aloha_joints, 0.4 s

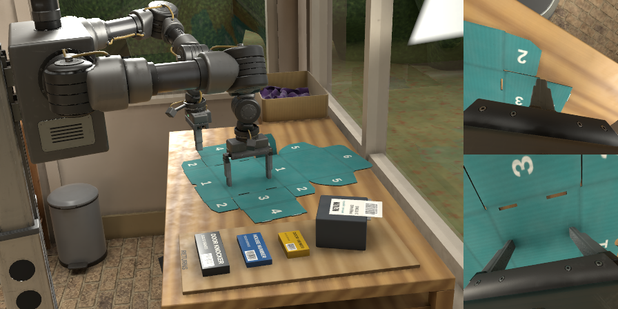R joints 89 2 -112 82 -69 3 81, 521 -39 15, 0 0 -100, -100 1 0, 110. L joints 94 29 -114 116 -69 -7 -6, 445 204 41, 1 0 -100, 2 100 0, 0. Torso joints 793. Base. Camera 5 -1458 697, 29 88 -37, 94 -33 -6
[1.644, 0.508, -1.983, 2.033, -1.200, -0.115, -0.100, 0.00, 1.560, 0.036, -1.947, 1.427, -1.198, 0.044, 1.409, 1.00, 0.793, 0.000, 0.000, 0.000]

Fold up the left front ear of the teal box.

[1.600, 0.535, -2.001, 2.107, -1.194, -0.186, -0.061, 0.00, 1.543, 0.031, -1.959, 1.409, -1.184, 0.035, 1.398, 1.00, 0.793, 0.000, 0.000, 0.000]
